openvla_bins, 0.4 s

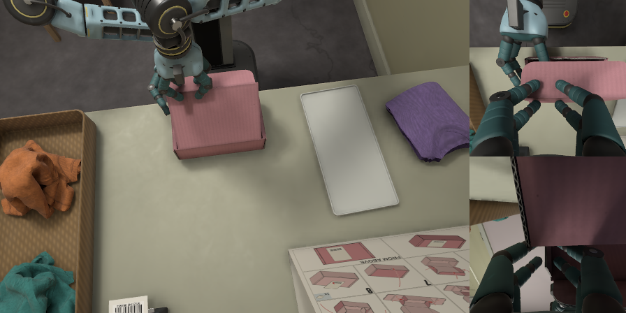R -145 -119 705, 5 95 -32, 99 -7 -7, 18, tips 18 -18 131, 19 17 131, -19 17 131, -19 -17 131. L -97 -144 634, 2 31 95, 99 -11 1, 22, tips 18 19 131, 19 -19 131, -19 -19 131, -19 19 131. Base. Camera 1507, -2 -33 -94

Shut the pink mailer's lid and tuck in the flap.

97 106 135 151 108 104 41 128 128 128 128 128 128 128 128 128 128 128 128 128 128 128 128 128 128 49 128 128 128 128 128 128 128 128 128 128 128 128 128 128 128
